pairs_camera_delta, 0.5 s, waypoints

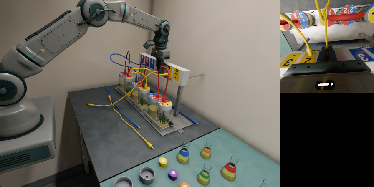R 110 -135 879, 2 88 47, -50 -40 76, 12. Base. Camera 495, 6 -90 -43

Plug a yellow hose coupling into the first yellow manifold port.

position x=+0 y=+0 z=+0 grip=+15 | base forward=-1 left=+0 turn_left=+0.0
